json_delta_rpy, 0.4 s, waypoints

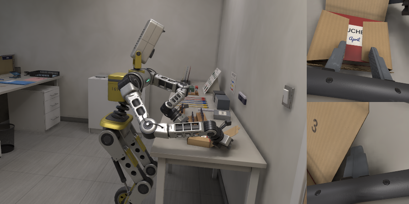R 610 -272 824, 52 59 -62, 75 -66 0, 0. L 429 -179 848, 80 -17 -57, -20 -98 0, 43. Base. Camera 435 -1577 1337, -17 96 -23, 98 19 5

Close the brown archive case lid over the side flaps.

{"right": {"position": {"x": -21.5, "y": 6.1, "z": 40.0}, "rotation": {"roll": -3.0, "pitch": 2.4, "yaw": 9.6}}, "left": {"position": {"x": -0.1, "y": 0.5, "z": -5.9}, "rotation": {"roll": 0.4, "pitch": 1.3, "yaw": -0.4}}, "base": {"forward": 0.3, "left": -0.1, "turn_left": 0.0}}
